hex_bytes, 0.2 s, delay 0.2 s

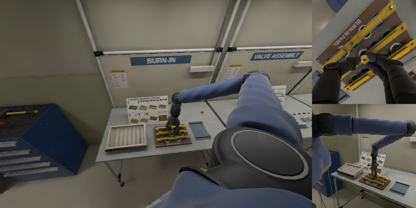R 148 809 583, 0 100 0, -79 0 61, 16, tips 0 -20 177, 15 18 178, -15 18 179. Base. Camera 887, 0 64 77, 100 0 0

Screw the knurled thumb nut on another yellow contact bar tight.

8087FC8017EE7F3CA4E978008097F4800800800800800800800800800
